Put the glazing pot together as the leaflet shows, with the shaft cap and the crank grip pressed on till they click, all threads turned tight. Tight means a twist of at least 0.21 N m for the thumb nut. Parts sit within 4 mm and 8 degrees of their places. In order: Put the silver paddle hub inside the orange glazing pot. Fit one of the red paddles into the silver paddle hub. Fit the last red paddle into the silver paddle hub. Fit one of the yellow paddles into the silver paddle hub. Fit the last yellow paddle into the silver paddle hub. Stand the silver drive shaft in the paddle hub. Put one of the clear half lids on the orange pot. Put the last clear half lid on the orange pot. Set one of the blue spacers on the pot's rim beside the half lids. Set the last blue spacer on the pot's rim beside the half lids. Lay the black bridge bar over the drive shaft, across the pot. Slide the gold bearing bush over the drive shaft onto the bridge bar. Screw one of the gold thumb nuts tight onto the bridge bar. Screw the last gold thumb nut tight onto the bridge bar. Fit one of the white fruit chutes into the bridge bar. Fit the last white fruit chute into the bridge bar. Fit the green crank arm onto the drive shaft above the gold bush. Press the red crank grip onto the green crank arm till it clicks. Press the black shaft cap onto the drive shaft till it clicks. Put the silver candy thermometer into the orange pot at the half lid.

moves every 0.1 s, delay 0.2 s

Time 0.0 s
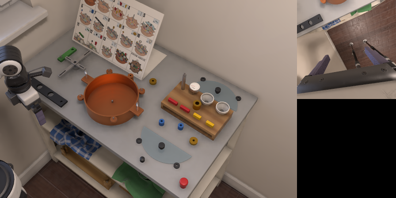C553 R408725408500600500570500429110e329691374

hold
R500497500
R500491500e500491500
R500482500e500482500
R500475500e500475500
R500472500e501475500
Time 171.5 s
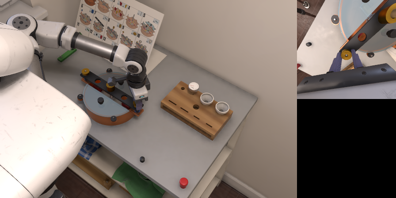C553 R491758440500600500489500599030e404682454

R498500501501563501500e499510502
R499500501501563500500
R499500501500563500500
R499500501500563500500
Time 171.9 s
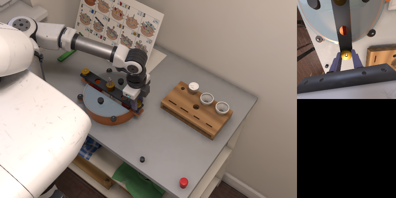C553 R491758440500600500575500566030e403686454

R499500501501562500500
R499500501501562500500
R499500501500563500500
R499500501500563500500
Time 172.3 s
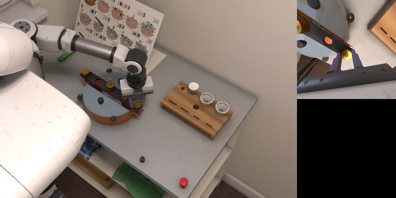C553 R491758440500600500600500497030e403688454

R499500501500562500500
R500500501500562500500
R500500501500562500500e499509501
R500500501500558500510
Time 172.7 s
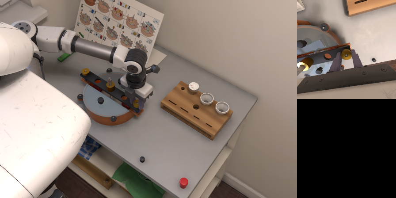C553 R491758440500600500563500422030e403689455

R500500501500538500508
R500500501500516500500
R500500500500503500500
R500500500500496500500
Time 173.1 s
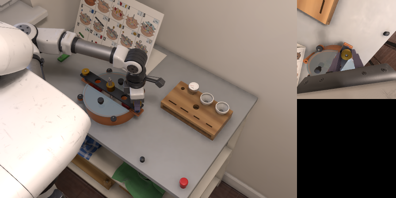C553 R491758440500600500502500400040e403691455

R500500499500476500500
R500500500500455500500
R500500500500442500500
R500500500500440500500
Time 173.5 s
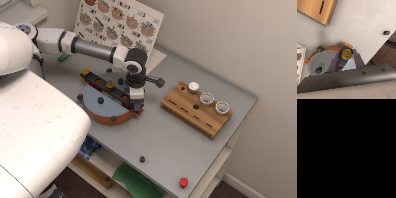C553 R491758440500600500522500402038e403690455

R500500500500439500500
R500500500500439500500
R500500500500439500500
R500500500500439500500
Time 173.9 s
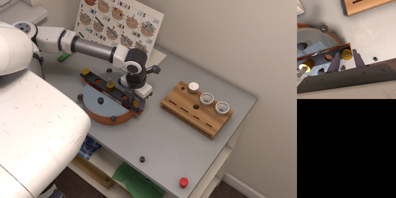C553 R491758440500600500592500460038e403688455

R500500500500439500500
R500500500500439500500
R500500500500439500500e501497499
R500500500500439500500
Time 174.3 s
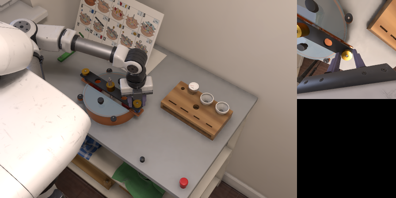C553 R491758440500600500594500533038e403686454

R500500500500439500500
R500499500500439500500
R500500500500439500500
R500500500500439500500e500497500
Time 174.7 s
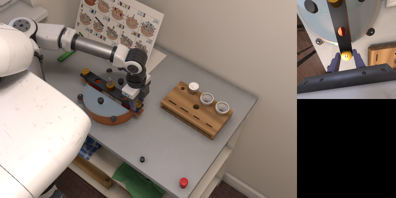C553 R491758440500600500538500593038e404683454

R500500500500439500500
R500500500500440500500
R500500500501440500500
R500500500501439500500
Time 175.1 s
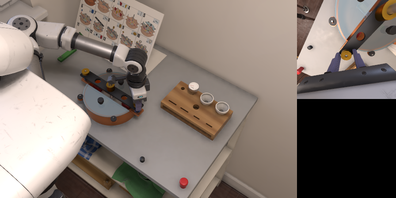C553 R491758440500600500447500585038e404681454

R500500500500439500500
R500500500500439499500
R500500500500439499500
R500500500500439500500
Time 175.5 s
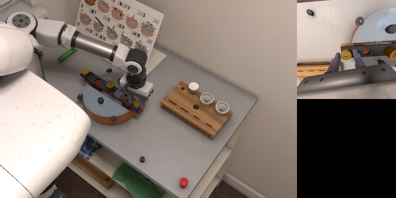C553 R491758440500600500404500527038e405678453

R500500500500439500500
R500500500500443500462
R500500500500463500500
R500500500499484500500
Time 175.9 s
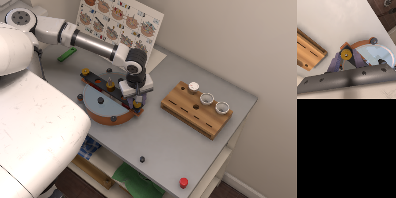C553 R491758440500600501416500446038e406673452

hold
R500500500500500500500
hold
hold
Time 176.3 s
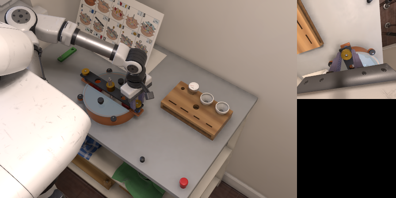C553 R491758440500600500431500428031e406673452

hold
R500500500500524500500
R500500500500547500500e497511502
R500500500500560500500
R500500500500560500500
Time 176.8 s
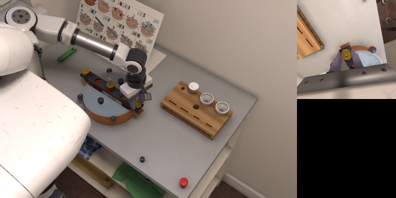C553 R491758440500600500408500461031e405675452

R500500500500561500500
R499500500500561500500
R499500499500561500500
R499500500500561500500
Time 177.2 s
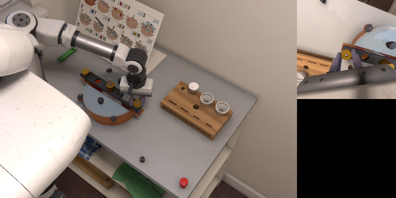C553 R491759440500600500406500534031e405678453

R499500500500561500500
R499500500500561500500
R498500500500561500500
R498500500500561500500
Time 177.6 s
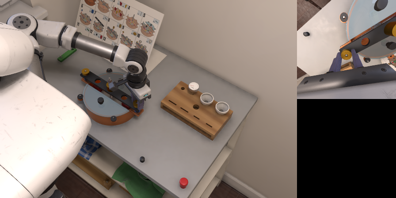C553 R491759440500600500463500593031e404681454

R498500500500561500500
R498500501500561500500e497510501
R498500501500560500500
R498500501501560500500
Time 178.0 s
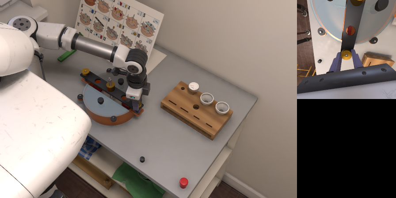C553 R491759440500600500545500589031e404684454

R498500501501561500500
R499500501501561500500
R499500502501561500500
R499500502501561500500
